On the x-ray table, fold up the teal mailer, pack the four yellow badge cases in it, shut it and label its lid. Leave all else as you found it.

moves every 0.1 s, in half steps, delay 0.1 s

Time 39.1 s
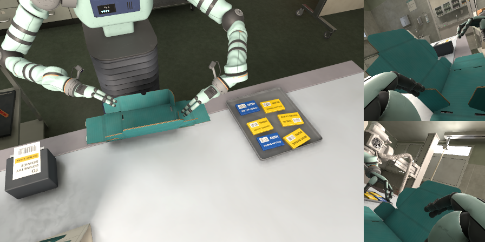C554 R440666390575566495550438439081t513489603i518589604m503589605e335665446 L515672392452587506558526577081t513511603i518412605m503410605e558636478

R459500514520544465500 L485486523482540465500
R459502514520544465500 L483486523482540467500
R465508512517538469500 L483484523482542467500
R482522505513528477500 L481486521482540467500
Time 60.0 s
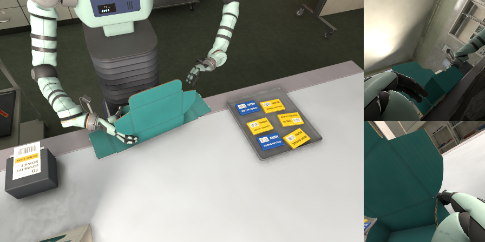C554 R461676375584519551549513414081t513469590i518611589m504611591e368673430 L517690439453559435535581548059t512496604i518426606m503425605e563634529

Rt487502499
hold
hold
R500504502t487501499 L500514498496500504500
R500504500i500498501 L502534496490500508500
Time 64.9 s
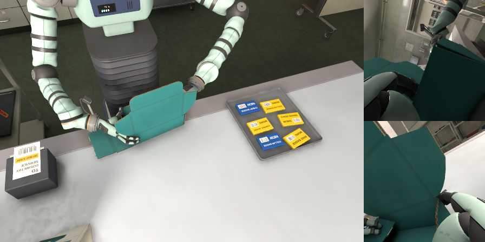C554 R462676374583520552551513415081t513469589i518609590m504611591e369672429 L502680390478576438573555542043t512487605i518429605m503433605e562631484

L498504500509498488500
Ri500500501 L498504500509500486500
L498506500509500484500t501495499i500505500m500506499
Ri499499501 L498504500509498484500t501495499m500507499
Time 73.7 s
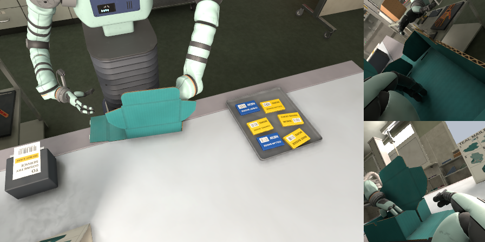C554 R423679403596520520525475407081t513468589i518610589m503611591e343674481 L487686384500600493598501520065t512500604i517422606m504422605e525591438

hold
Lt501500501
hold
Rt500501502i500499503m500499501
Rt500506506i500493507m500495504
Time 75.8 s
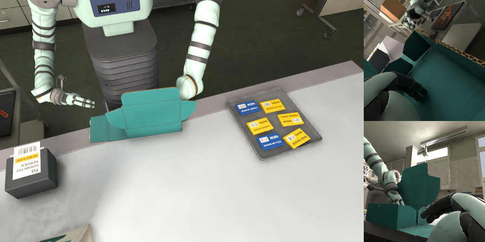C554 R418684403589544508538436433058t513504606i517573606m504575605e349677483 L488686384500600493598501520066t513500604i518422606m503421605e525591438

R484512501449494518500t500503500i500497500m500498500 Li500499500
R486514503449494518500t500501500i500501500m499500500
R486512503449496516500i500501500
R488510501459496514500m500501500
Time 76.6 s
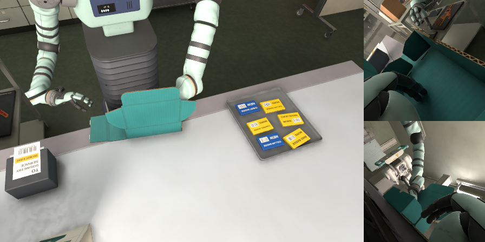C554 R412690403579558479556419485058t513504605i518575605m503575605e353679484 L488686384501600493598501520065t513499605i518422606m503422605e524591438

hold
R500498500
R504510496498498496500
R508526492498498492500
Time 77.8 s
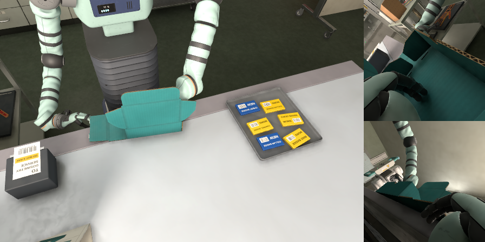C554 R417702387589542482541409492058t513504605i518575605m504575605e363682463 L487686384501600493598501520065t513500604i518422605m504422605e525591438

R516438497498502492500 Lm500499500
R524440499496500490500
R532442500498498492500
R540446502 Lt501498500
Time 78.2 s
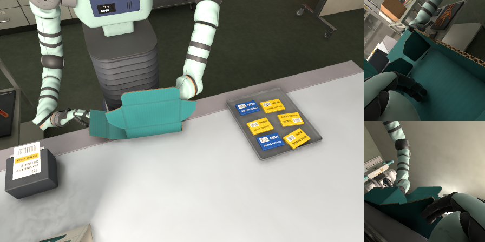C554 R421690385591536481536407493058t513504605i518575605m504575605e364682462 L487686384501600493598501520066t513500604i517422605m503422605e525591438

R546452506498500500500
R552456508498502502500
R556462505496504508500e502500496
R560468499493506514500e499498488
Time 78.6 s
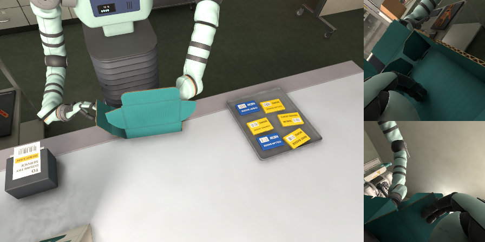C554 R431680386591536481535407493058t513504605i517574605m504575605e367683463 L487686384500600493598501520066t513500604i517422605m503422605e525591438

R560474493491506516500e499496476 Lt501498501
R561480487489504518500i501502500e498494464
R561486479487502521500e506494452
R559492473487500521500
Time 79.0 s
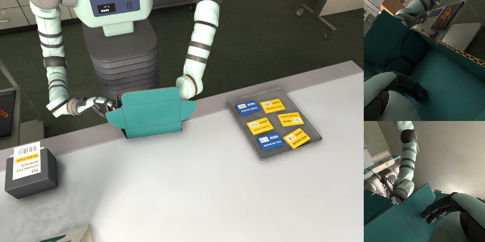C554 R444674384586545475546411498058t513504605i518574605m504575605e366682458 L487686384501600493598501520066t513500604i517422605m503422605e525591438

R557498473485496527500
R555504475484494535500i500501500 Lm501499500
R543508480486494533500
R529508485491494530500 Li501500500
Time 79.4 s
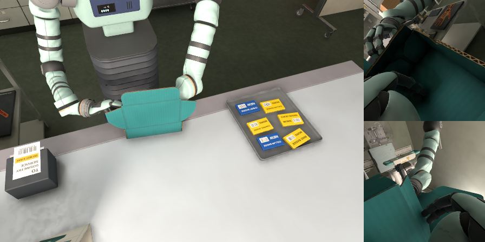C554 R456674378576559471563423509059t513504605i518577605m504575605e369679445 L487686384501600493598501520065t513500605i517422605m503422605e524591438

R514504493495496520500i500498500
R506502498t500501500i500499500
Rt500505500i500497500m500498500
Rt500508501i500495501
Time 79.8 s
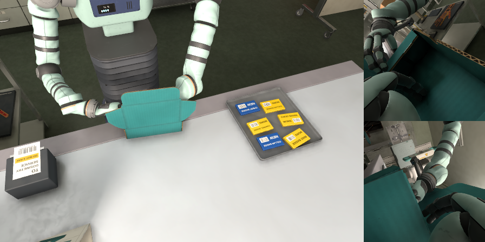C554 R459676376567568470573434514062t513502604i518577605m504575605e369677438 L487686384501600493598500520066t513500605i518422605m504422605e524591438

Rm500498500
Rt501508500m500498500 Lm499500500
Rt501508500
R504498500
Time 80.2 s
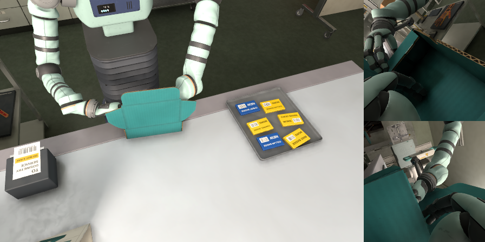C554 R459676376567568470573434514059t512503605i518575606m504573605e368677438 L487686384501600493598500520066t513500605i518422605m504422605e525591438

Lt501497500
hold
R500500500500500500500
R498502500500500502500i499497500
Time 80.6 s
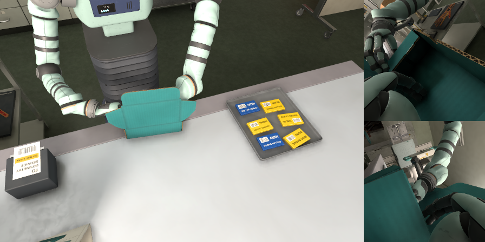C554 R459676375567568470574434514058t513503605i518575606m504572605e368677438 L487686384501600493598501520066t513500604i518422605m503422605e525591438

R498502500500500504500
R498502500500500504500t501507500i500495500m500499500
R500504500498502504500t500506500m500498500 Lm500501501
R500504500498502504500i500494500 Li501501501
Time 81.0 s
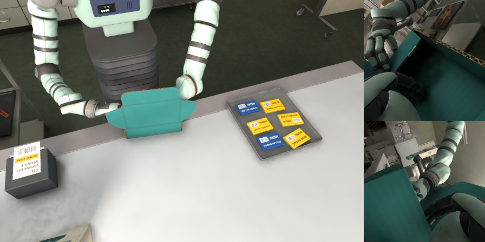C554 R458677375565570470576436514053t513508605i518574606m504572605e368676437 L488686384501600493598501520066t513500604i518421605m503421605e525591438

R500504500500500506500t500505500i500493500m500498500
R500504500500500506500m500498500
R500504500500502506500t500505500i500494500m500497500
R500506500500502506500i500494500 Li501501500
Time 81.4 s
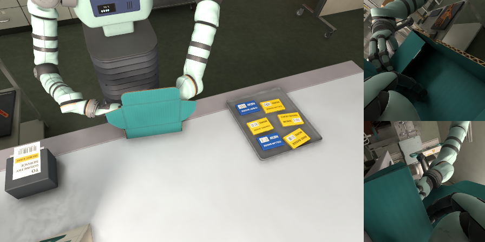C554 R458678375561572468579440514048t513510605i518571606m504569605e367676437 L488686384500600493598501520066t513500604i518422606m503421606e525591438

R500504500498500508500t501505499i500494499m500497499 Lm500501500
R500504500498500508500i500494499
R500506500500502508500t501505500i500493500m500497500
R500506500500502510500i500493500m500497500 Li501501500
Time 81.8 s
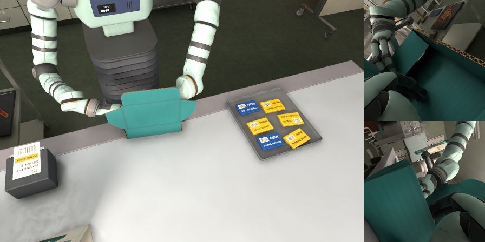C554 R458680375557575467582444514042t512513604i518569605m504567605e366675436 L488686384500600493598501521066t513500604i518422606m503421605e525591438

R500506500497500512500t501504500i500493499m500497500
R502506500497500514500t502504500i499493499m500497500
R502504500497500516500t502505500m500497500 Li501501500
R500504502497500516500i500495500m500497500
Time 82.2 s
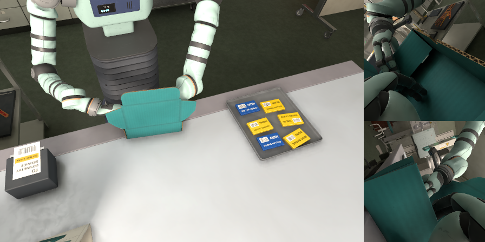C554 R458681375549580466587453514036t512516604i518565605m504564605e366674434 L487686384501600493598501521066t513500604i518422605m503422605e525591438

R500504502497502516500t501506499i500494499m500496499
R502504500497502516500t501507499i500493500m500496500
R502504500497502520500t501508498i500493499m500495499 Lt500496501m500501500
R502504500497502522500t501509498i500493499
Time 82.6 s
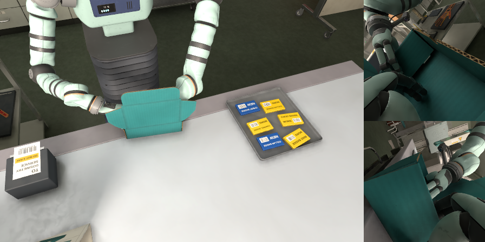C554 R457682375539584463592464515029t513519604i517561605m504561605e366672431 L487686384501600493598501521066t513500604i518422605m503422605e525591438

R502504500497500522500t501509498i500493499m500496499
R502502502497500524500t501509498i500494499m500496499
R502502502497502524500t502510498i500494499m500496500
R502502500497502522500t502511498i500494499m500496500e519490483
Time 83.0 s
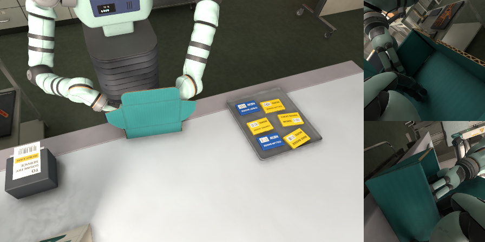C554 R457683375523589461597481514020t512524603i517556604m504556604e367670426 L487686384501600493598501521066t513500605i518422605m503422605e525591438

R502502500499500516500t502511498i500493499
R500502500500500506500t502513497i500491498m500495499 Lt500496500
R500502500t502515496i500490498m500494499
Rt502516495i500488497
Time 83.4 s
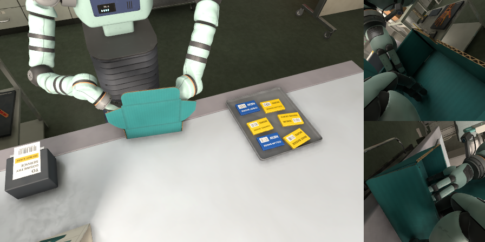C554 R457683375515590459598490514018t513525604i517556605m503555604e370668423 L488686384501600493598500521065t513499605i518422605m503422605e524591438

Rt502517494m500493498
R498504500502500494500t502518494i500488496 Lm501502500
R494502500503500486500t502520493i499487496
R494502500503500484500
R494502500503500482500t503521492i499486495m501492497 Li500502500
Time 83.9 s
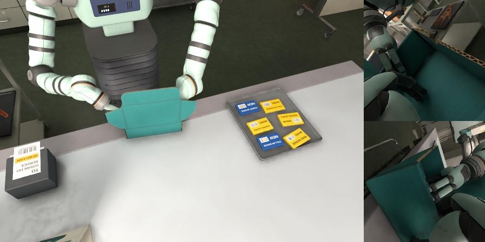C554 R457683375520590460598484514017t512525604i518555605m503555605e368669425 L488686384501600493598501521065t513499604i518421605m504422605e524591438

R494500500503500482500 Lm500501500
R496500498503500482500t504522491i500484494m501490496
R496498500503500480500 Lt501497500
R496498500503500480500t504522491i500482493m500488495
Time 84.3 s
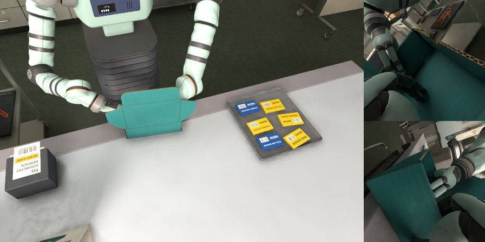C554 R456683375531587462595472514017t512527603i517556605m504556605e366671429 L488686384501600493598500521065t513499604i518421605m504422605e524591438

hold
R500496500500500494500t505523490i500483493
Rt505520492i500487495m500491496 Lt501496501m499500501
R502496502t505522490i499488495m500492496 Lm499499501
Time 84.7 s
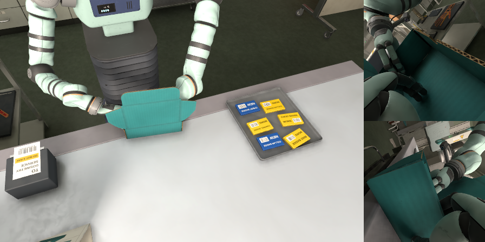C554 R455683374539584463592463513007t512530602i518548603m504551604e365672431 L487686384501600493598501520065t513500604i518422605m504423605e525591438

Ri499492496m500494497
R502496502500500500500t504522491i499489496m500492498 Li500501501
R502496502492504510500t503515495i500493498m500495499
R502498502479508521500t502509497i499496499m500496499 Lm500498500
